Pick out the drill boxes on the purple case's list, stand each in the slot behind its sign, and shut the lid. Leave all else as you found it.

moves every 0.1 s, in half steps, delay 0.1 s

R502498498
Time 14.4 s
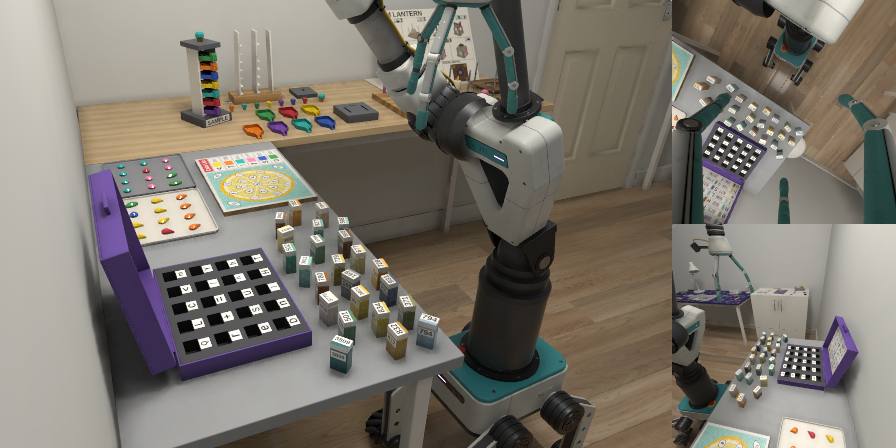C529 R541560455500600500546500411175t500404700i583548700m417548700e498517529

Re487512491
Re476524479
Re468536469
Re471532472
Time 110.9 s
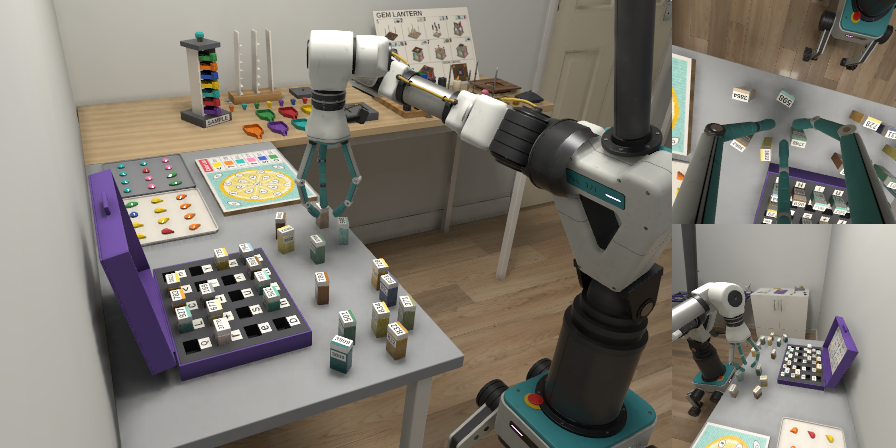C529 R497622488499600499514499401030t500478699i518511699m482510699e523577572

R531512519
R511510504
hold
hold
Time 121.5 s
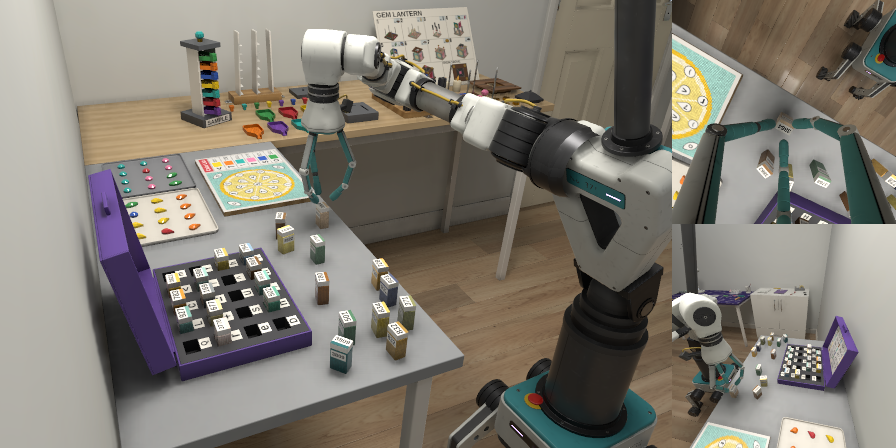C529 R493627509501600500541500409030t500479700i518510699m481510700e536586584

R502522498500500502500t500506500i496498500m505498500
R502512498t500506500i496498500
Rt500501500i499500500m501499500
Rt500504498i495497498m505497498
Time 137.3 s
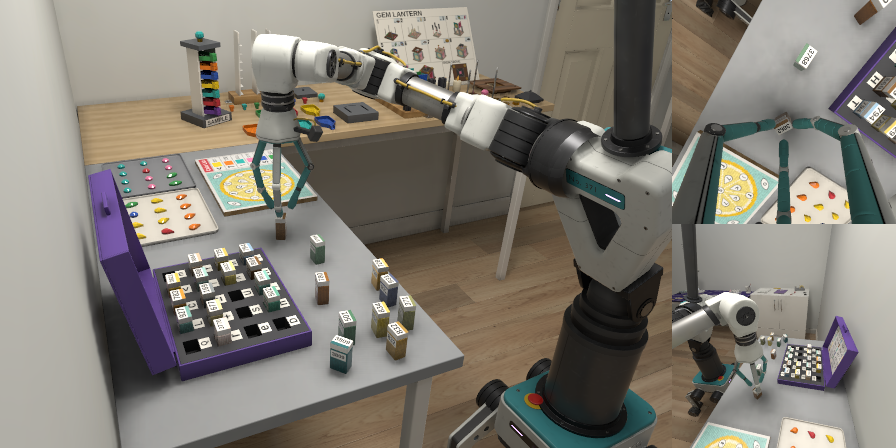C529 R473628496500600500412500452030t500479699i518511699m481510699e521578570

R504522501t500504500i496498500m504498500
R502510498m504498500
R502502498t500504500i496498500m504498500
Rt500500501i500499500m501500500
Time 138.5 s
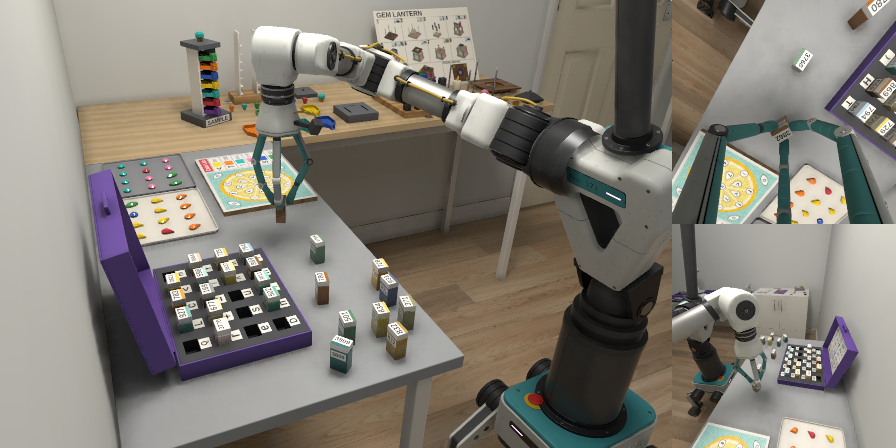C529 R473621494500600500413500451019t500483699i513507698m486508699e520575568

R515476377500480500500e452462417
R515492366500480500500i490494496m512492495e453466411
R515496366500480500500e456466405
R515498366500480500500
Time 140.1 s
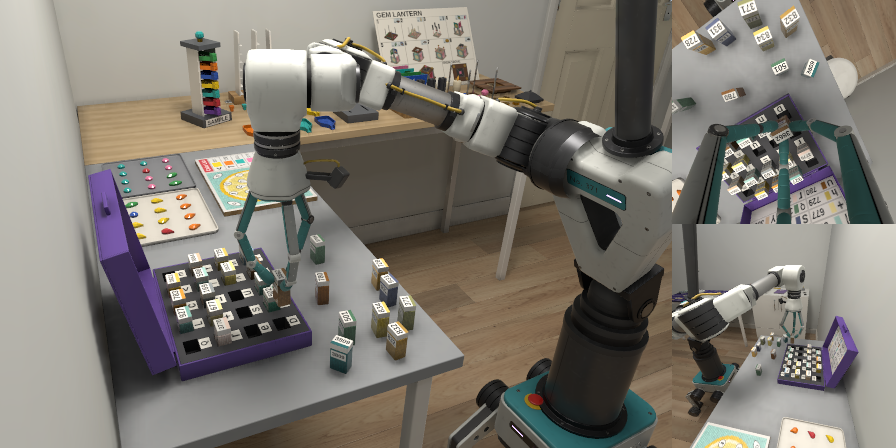C529 R479616418500600500440500420019t500483698i513507698m486508699e501561506

Rm511490495
R502498500
hold
hold
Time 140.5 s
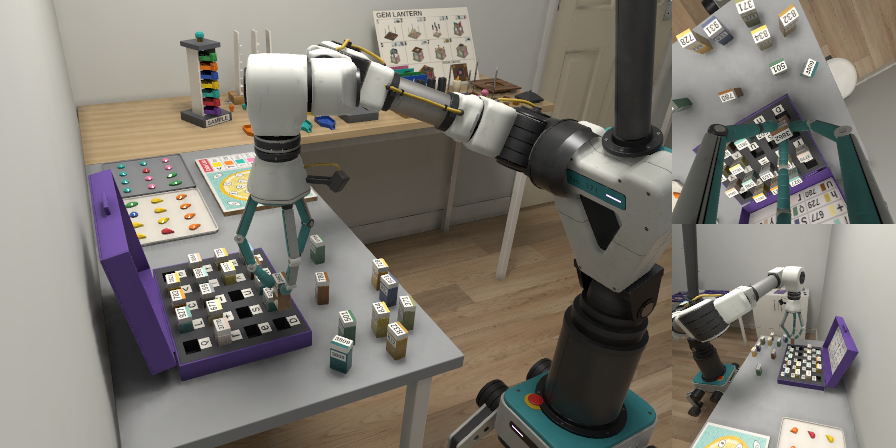C529 R479617418500600500440500420019t500483698i512507698m486507699e501561506

hold
R504516499500498502500e498504500
R505534497501498504500
R505546497
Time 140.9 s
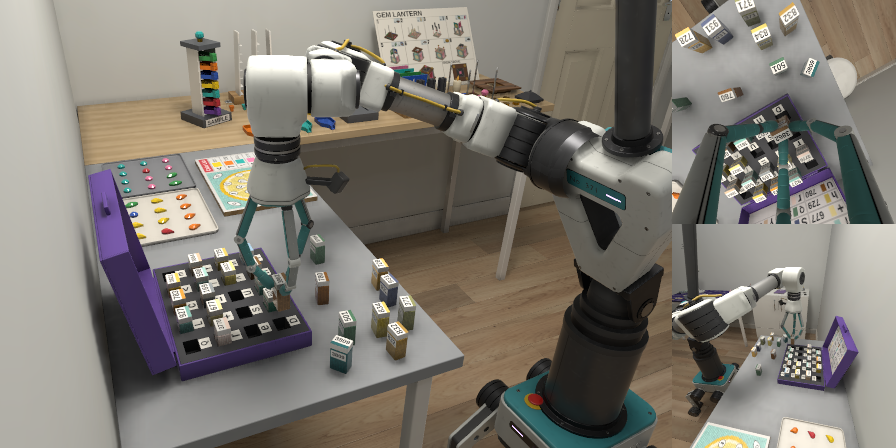C529 R479618418500600500441500419019t500483698i512507698m486507699e501561506

R504546499
R502542498
R502536498
R502534498
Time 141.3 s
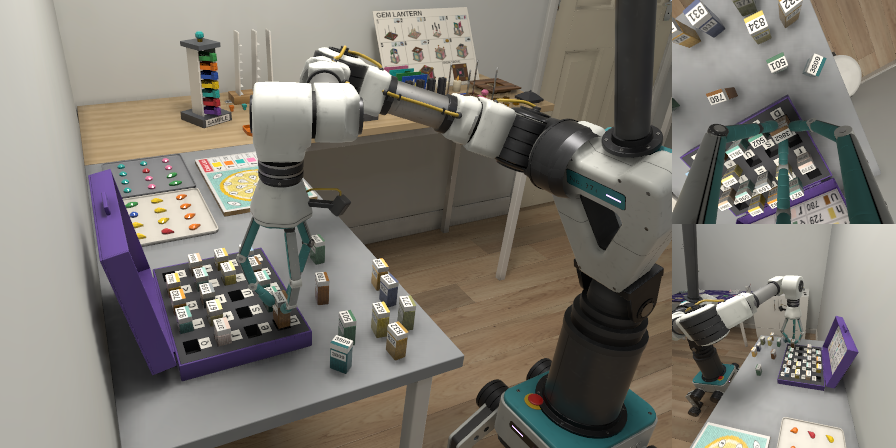C529 R479626417498600500441499419019t500483698i512507698m486507699e500564507

R502530500
R502518500t500510497i491494497
R504508501
hold
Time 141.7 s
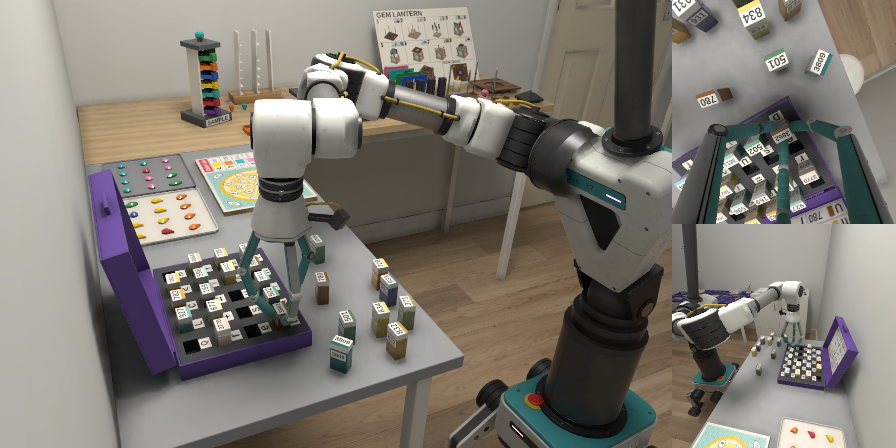C529 R479631417498600500441499419019t500483698i512507698m486507699e499567507

hold
hold
Rt500505499i496497499m506495498
Rt500499500i500500501m500500501
Ri501500500m499500500
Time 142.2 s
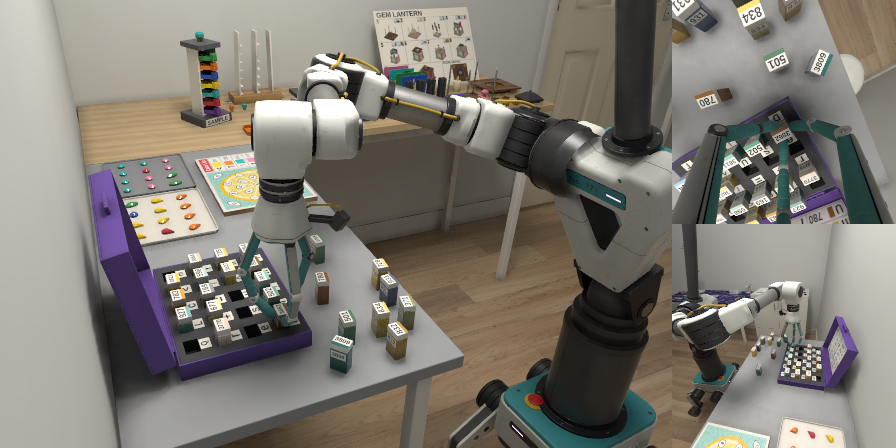C529 R479631417498600500441499419020t500482699i513508699m485508699e499567507

Rt500499500i501501500m499500500
Rt500498500i502501499m499501499
hold
Rt500499500
Rt500501500i502501500m499500500
R502482500t500500501i502501501m498501500
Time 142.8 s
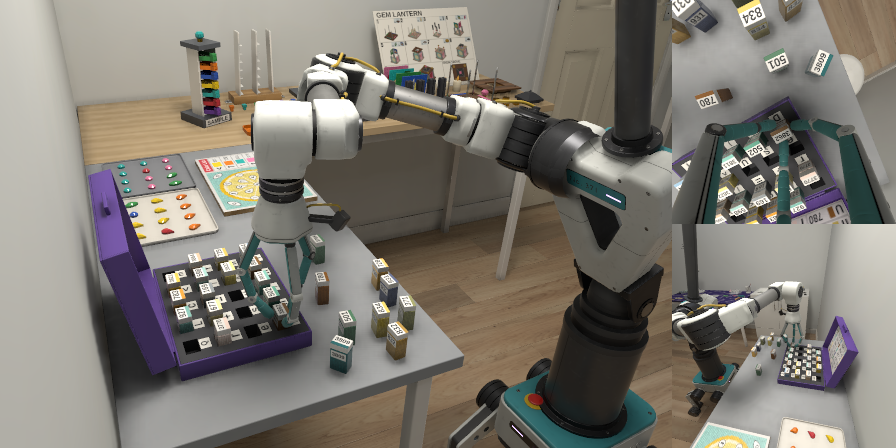C529 R479631417498600500441499419025t500480699i515509698m483509699e499567507

R504456501500502500500t500499501i502501501
R514440519500508500500i502501501m499501501e509470516
R533442550498516500500t500499500
R550460584500522500500
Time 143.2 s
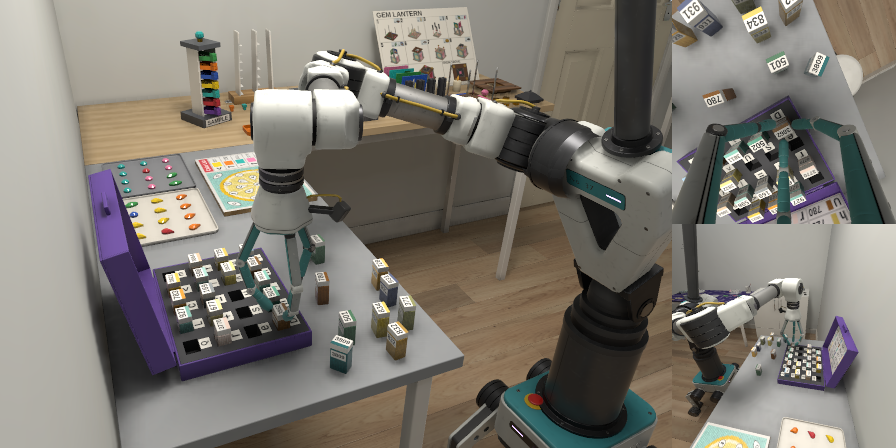C529 R480626418499600500440499420029t500479700i518510699m481510699e500565508

R562482605500524498500t500499500
R566498607501524496500
R560504598501522496500
R546510573500516498500
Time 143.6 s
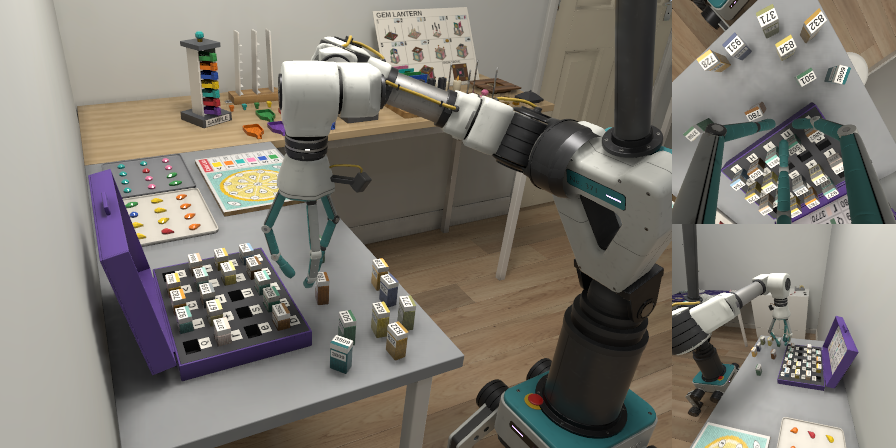C529 R488622433499600500430499428030t500478700i518511699m481510700e502563523

R528514541500510498500
R513514515e503506515
hold
hold
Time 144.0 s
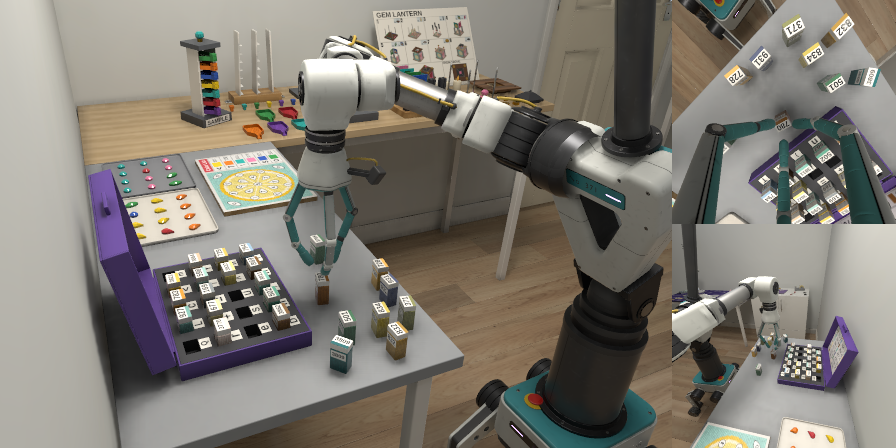C529 R494625443500600500425500434030t500478700i518511699m481510700e504564533

R504498499
hold
hold
R504518499500502500500
R504538499
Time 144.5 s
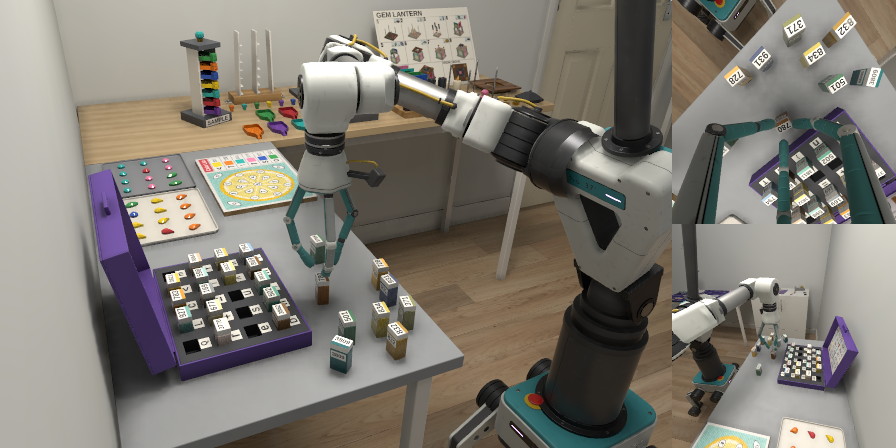C529 R494625443500600500425500434030t500478700i518511699m481510700e504564533

R504548501
R502540500t500503500i498499500m503498500
R502522500t500505500i496498500m505497500
R502510498t500505500i496498500m505497500
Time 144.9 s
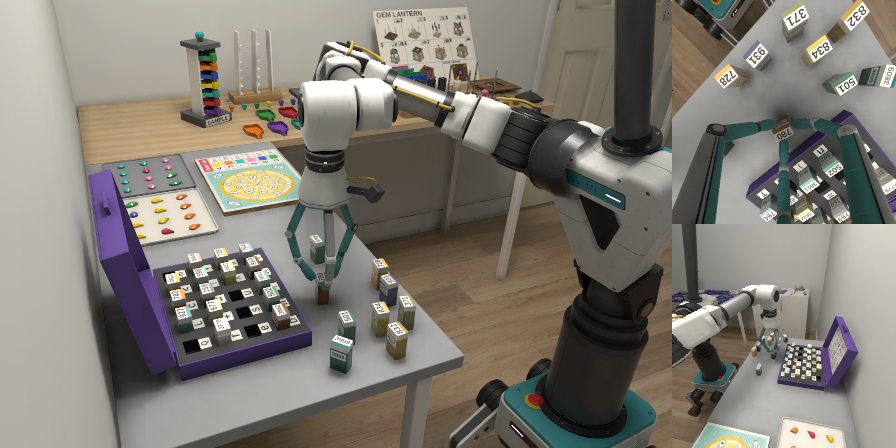C529 R495632443500600500424500434026t500480700i517510699m483509700e503567534

Rt500501500i499499500m502499500
Rt500504498i495497498m507496497
Rt500509497i490494496m512493495
R502492500t500511496i487493495m514491494
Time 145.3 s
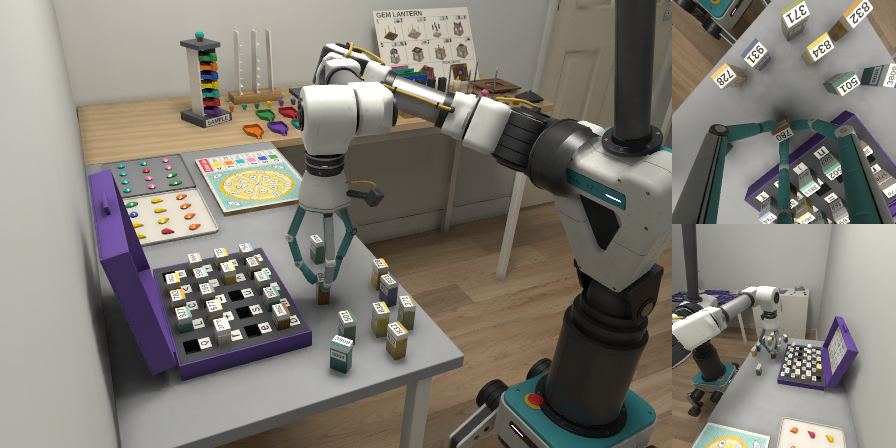C529 R495633443500600500424500434020t500483699i514508699m486509699e503568534

R502464500t500508498i490495497m510492496
R500432500t500506498i493496498m508493497
R485404495500496502500e509458486
R463396490502490500500
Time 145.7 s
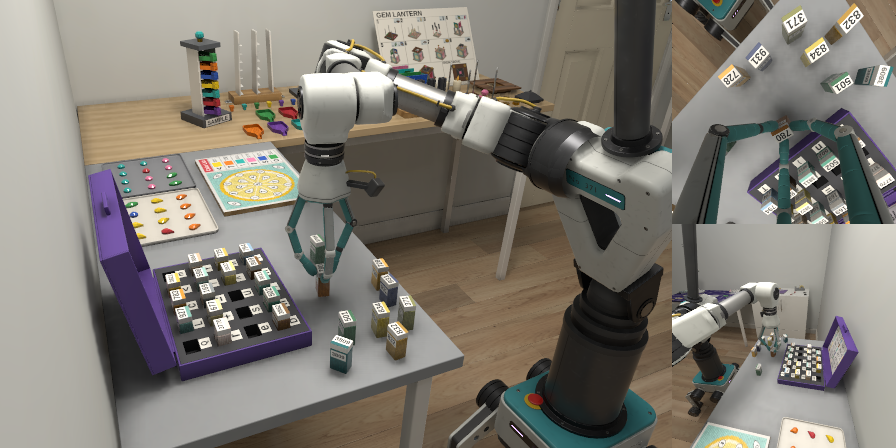C529 R494627443500600500424500434019t500483699i513508699m486508699e504566534

R426418481502484500500i493497498
R397452475500480500500
R375484470500478500500
R369496471500478502500e482516437
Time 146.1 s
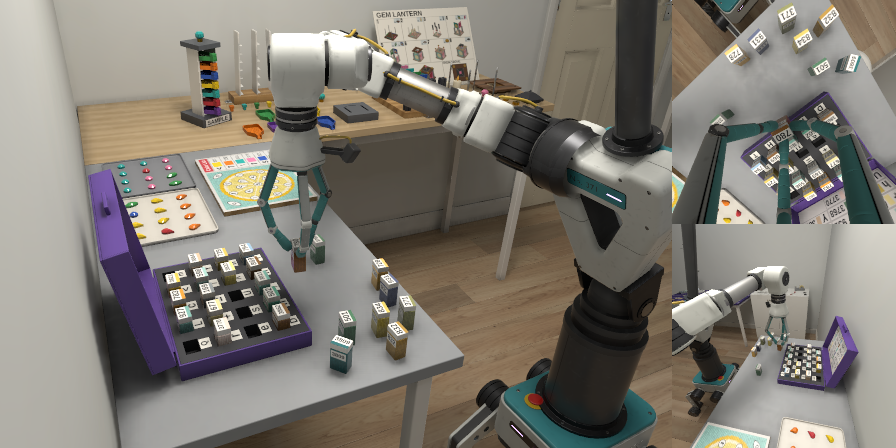C529 R481615440501600500431500428019t500483699i513508699m486508699e504561528

R381498474500480502500t500508498i491495497m511492496e485510434
R399500477500482502500t500509497i490494496m512491495e488510438
R433506486t500510497i489494496e492510460
R469510492
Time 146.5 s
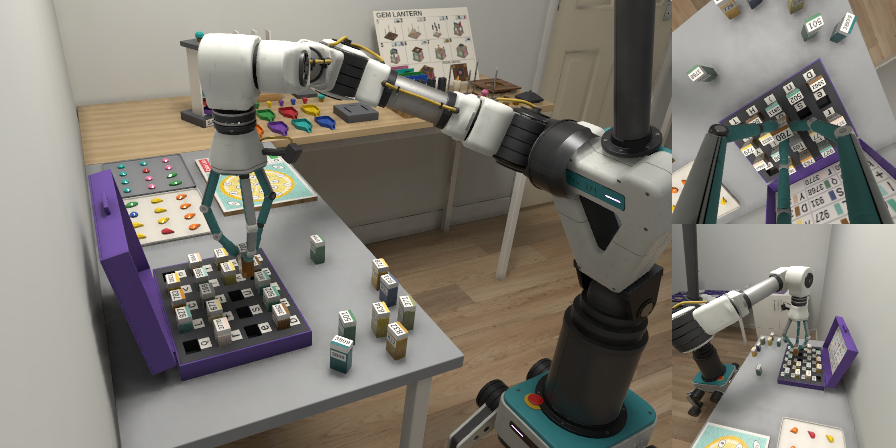C529 R462615436501600500439501420019t500484699i513508698m486508699e501563518

R492510498t500508498i492495497m510492496
Rt500506498i494496498m508493496
hold
Ri494497498
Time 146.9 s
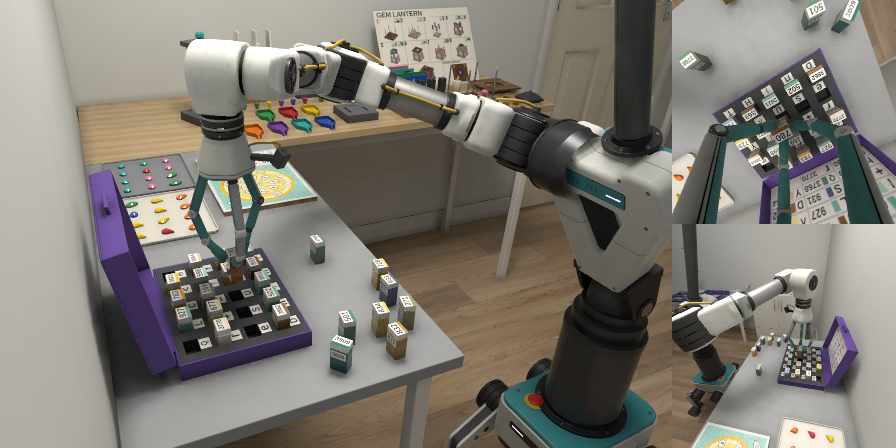C529 R459617435500600500440500420019t500483699i513508699m486508699e501564515

Rm508493497
hold
R502508498
R503524496500498500500
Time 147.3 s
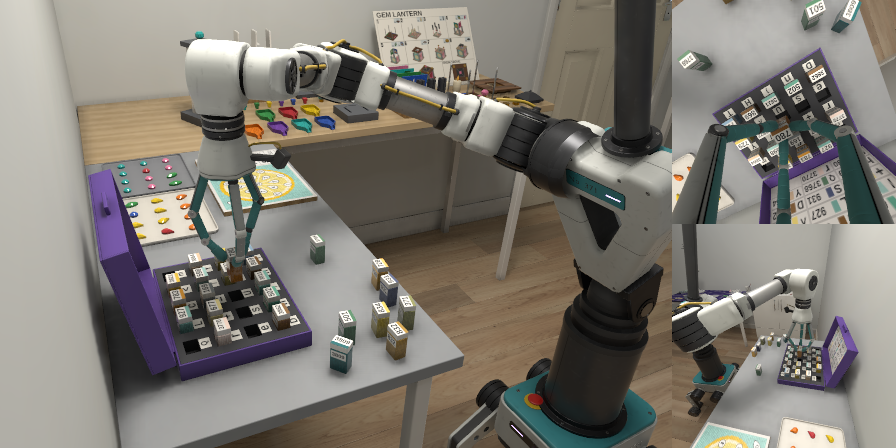C529 R459617435500600500440500420019t500483699i513508698m485508699e501564516

R503540496
R500544498
R502542498
R504540501
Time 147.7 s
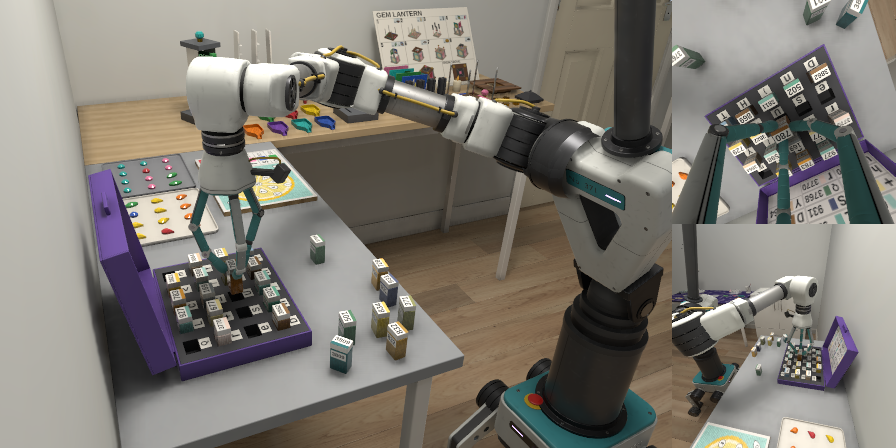C529 R459623435500600500441500419019t500483699i513508698m485508699e500566516

R504536499
R502532498
R502524498
hold
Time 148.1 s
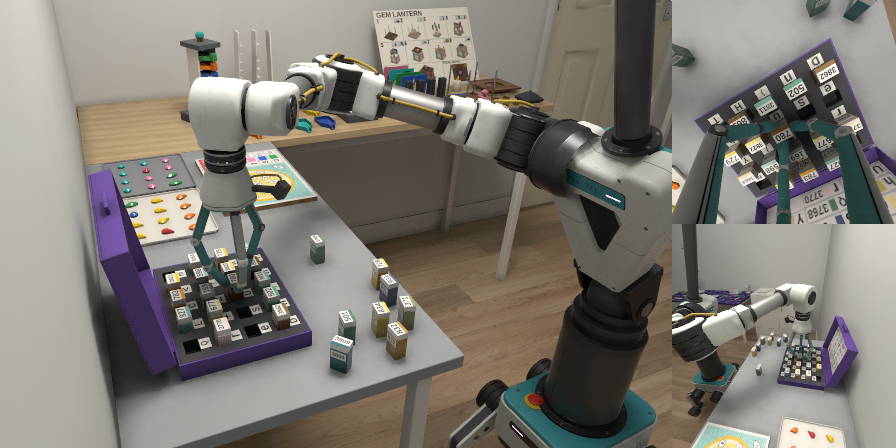C529 R459630435500600500441500419019t500483699i513508698m485508699e499570517

hold
hold
hold
Rt500503499i497498499m504497498
R502498500t500499500i500500501m500500501
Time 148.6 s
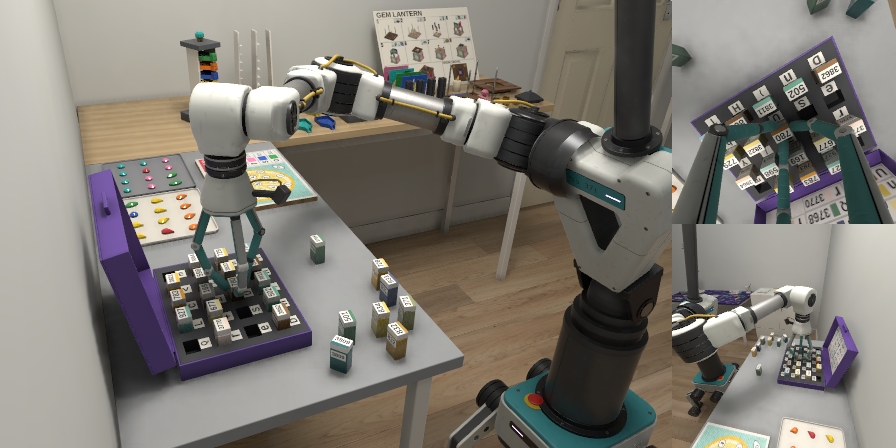C529 R459631435500600500441500419019t500483699i513508699m485508699e499571517

Ri501501500m499500500
Rt500499500i501501500m499501500
Rt500498500i502501499m498501499
hold
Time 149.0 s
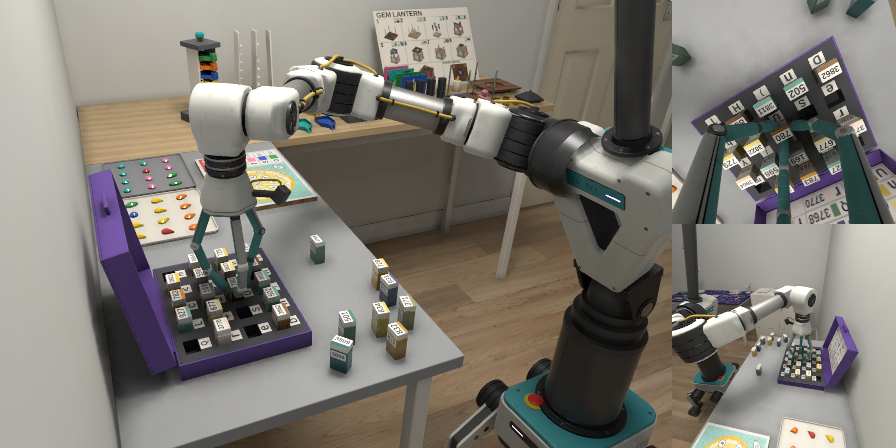C529 R459631435500600500441500419023t500481699i514509699m484509699e499571517

Ri502501500
Ri502501501m499501501
R504482499t500499501i503501501
R506454499e504480493
R528436502e508470502
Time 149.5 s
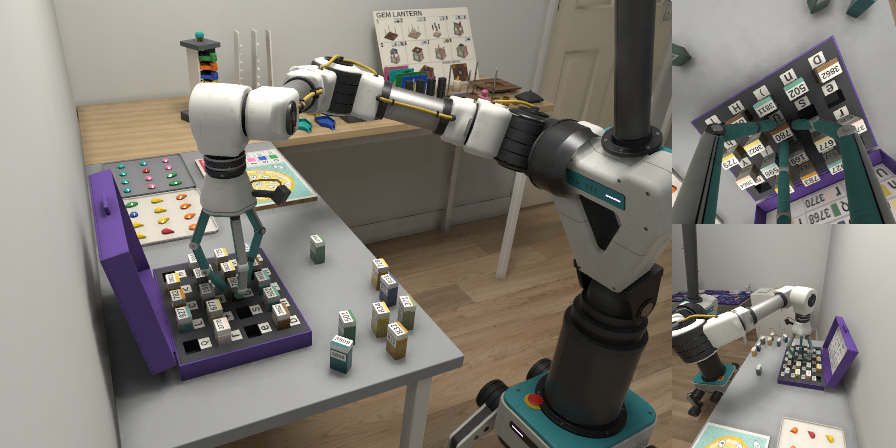C529 R459631435500600500441500419028t500479699i517510699m482510700e499571517

R564438507e511468518
R602458511
R623478515500498500500
R634494515
